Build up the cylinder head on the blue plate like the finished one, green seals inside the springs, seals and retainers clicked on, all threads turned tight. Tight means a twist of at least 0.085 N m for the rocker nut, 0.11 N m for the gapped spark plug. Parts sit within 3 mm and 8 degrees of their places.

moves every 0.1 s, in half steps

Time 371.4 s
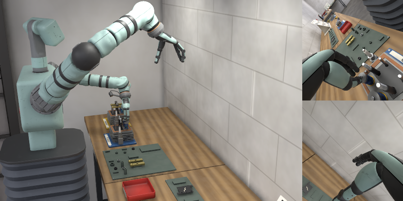C518 R518575607500600500597500524080t513490603i518589604m503590605e449558550 L462688755500600500474500597011t513472604i520449605m505449606e387631777

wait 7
L499500499
L499506499
L497510497
L497512497
L497512500
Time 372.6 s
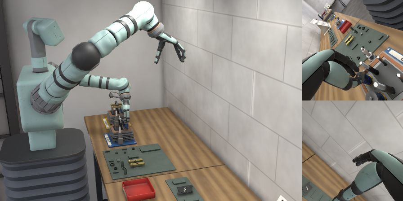C518 R518575607500600500597500524080t513490603i518589604m503590605e449558550 L462691755500600500474500597011t513472604i520449605m505449606e388633777

L497514503
L497518506
L496524507t500499500
L496526507
L495526510500500503500t500495499i500502500m500501500
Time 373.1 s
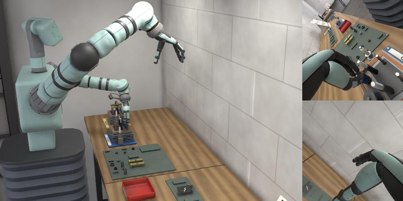C518 R517575606500600500597500524080t513490603i518589604m503590605e449558550 L462692755501600500474500597010t513473604i520449605m505450604e388634776

Lt501487496i499505498m500504499
Lt502480493i499509497m500508498
Lt503477490i498510496m499511497
L499514501i498511496
L499498496t502482493i498511497m500503499
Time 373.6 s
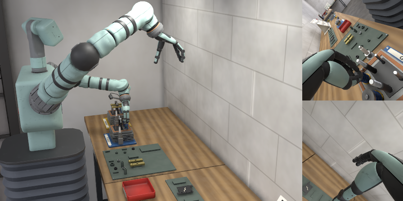C518 R518575607500600500597500524080t513490603i518589604m503590605e449558550 L462692755500600500474501596002t513468603i520448605m504458601e388634776

L500482494t502486495i499509498m500498501
L500466494t502491497i499506498m501495502
L499464496t501497499i499505499m500496503
Lt499511503i501496501m501493503
L496492496
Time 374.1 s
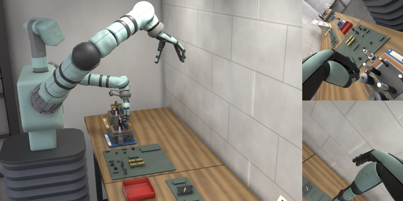C518 R518575607500600500597500524080t513490603i518589604m503590605e449558550 L462687755500600500474500597000t514464602i519453604m505453604e387631777

hold
hold
hold
hold
L499498499
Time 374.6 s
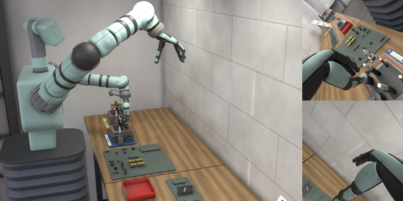C518 R518575607500600500597500524080t513490603i518589604m503590605e449558550 L462687755500600500474500597010t513472604i520450605m506449605e387631777

L499498499
hold
hold
hold
L494498520
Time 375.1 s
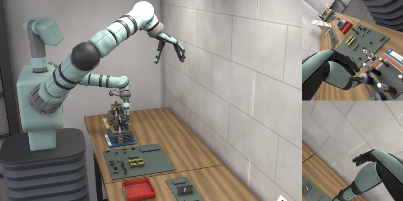C518 R518575607500600500597500524080t513490603i518589604m503590605e449558550 L462687756500600500474500597010t513472604i520450605m506449605e388631777

L488500539
L484506548
L484514548
L489514529
L495512510
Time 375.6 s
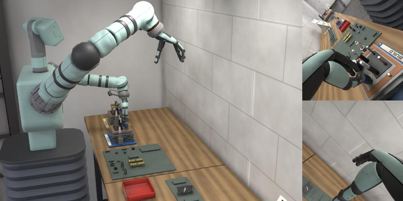C518 R518575607500600500597500524080t513490603i518589604m503590605e449558550 L459691766500600499474501597010t513472604i520450605m506449605e386632777

L497512503
L497516500
L497522503
L496526507
L496528507t500495499i499500500m500501500
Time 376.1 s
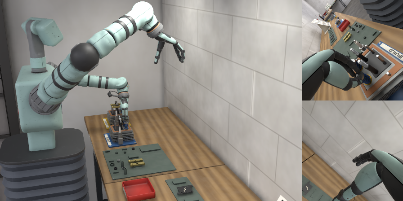C518 R517575606500600500597500524080t513490603i518589604m503590605e449558550 L459692766501600499474501596010t513473604i520451604m506450604e387633777

Lt501489497i499503500m499503499
Lt502482494i499506499m499506498
Lt503480492i499507498m499507497
L497524508t502483493i499507498m500504498
L498510504t502487495i499505499m501500500
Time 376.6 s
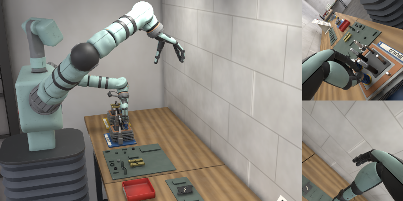C518 R518575606500600500597500524080t513490603i518589604m503590605e449558550 L459692766500600499474501596003t513469604i520450604m505457601e387633777

L499494499t501490497i499504500m500497502
L499478499t501493498i499503500m500496502
L499466496t501498499i500499500m500496502
L497472494t499509502i501496501m501495502
Lt499509503
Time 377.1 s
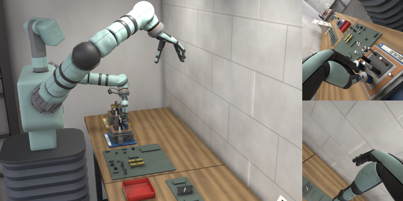C518 R518575607500600500597500524080t513490603i518589604m503590605e449558550 L459687767500600500474500597004t513468603i520450605m505451604e386630778

hold
hold
L503496483t500504500i500497500m500497500
L507496463t500508500i500492500m500492500
L510500438
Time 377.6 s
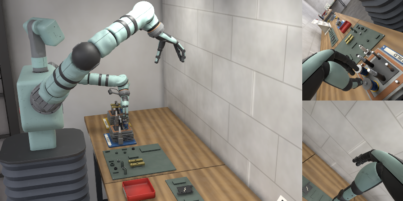C518 R518575608500600500597500524080t513490603i518589604m503590605e449558550 L461687761500600500474500597019t512476605i520445605m506445605e386630778

L515504414
L518510400e523516489
L520514396
L521516397
L520520399
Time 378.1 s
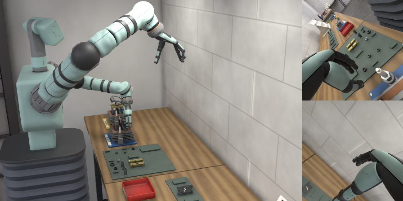C518 R518575607500600500597500524080t513490603i518589604m503590605e449558550 L466691734499600500474500597025t512479605i520441605m506442605e393636774

L520518399
L520520399
L520520399
L519520397
L519522397
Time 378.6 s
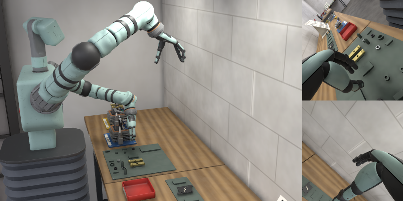C518 R518575607500600500597500524080t513490603i518589604m503590605e449558550 L472698705499600500474500597025t512480605i520441605m506442605e405645765

L520524399
L521524400
L520524402
L518524406
L515524414
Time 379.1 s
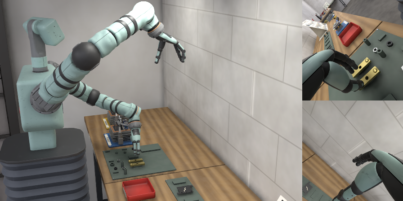C518 R518575607500600500597500524080t513490603i518589604m503590605e449558550 L478706678499600500474500597025t512480605i520441605m506442605e418653749

L510522435
L505516459
L500508483
hold
hold
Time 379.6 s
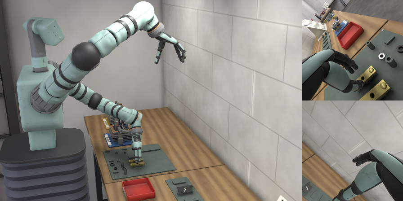C518 R518575607500600500597500524080t513490603i518589604m503590605e449558550 L480709670500600500474500597025t512480605i520441605m506442605e422656741

hold
L499498501
hold
L500504500
L499514501
L497522500
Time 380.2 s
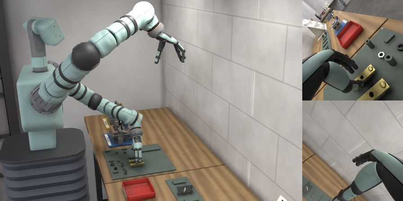C518 R518575607500600500597500524080t513490603i518589604m503590605e449558550 L480711670500600500474500597025t512480605i520441605m506442605e422657740

L497524500
L497518503
hold
L497498500
Lt501496500i500502500m500502500
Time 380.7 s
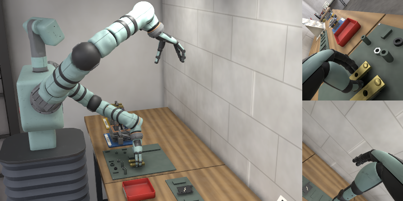C518 R518575607500600500597500524080t513490603i518589604m503590605e449558550 L480715671500600500474500597025t512480605i520441605m506442605e421659739

Lt501494500i500504500m500504500
Li500504500m500504500
Lt500495500i500504500m500504500
Lt500495500i500504500m500505500
Lt499500500i500505500m499500500
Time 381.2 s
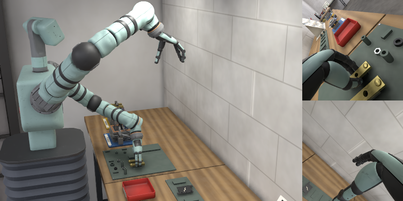C518 R518575607500600500597500524080t513490603i518589604m503590605e449558550 L480715670500600500474500597016t513474605i520446605m506446605e421659739

Lt500495498i499501499m499501499
Lt501489496i499503499m499503498
Lt502484495i499504498m500506498
Lt502487496i499506498m500506498
Lm500507498
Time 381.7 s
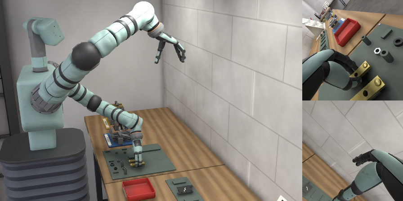C518 R518575607500600500597500524080t513490603i518589604m503590605e449558550 L480715670500600500474500597013t513472604i520446605m505446605e421659739

Lt501488496
hold
hold
hold
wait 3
L499484501
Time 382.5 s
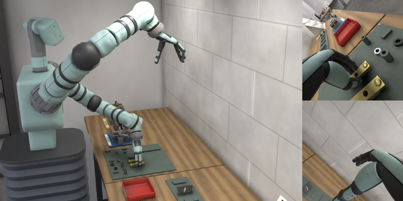C518 R518575607500600500597500524080t513490603i518589604m503590605e449558550 L480715670500600500474500597013t513472604i520446605m505446605e421659739

L496472504
L489466524
L484464548
L477460571
L472458587
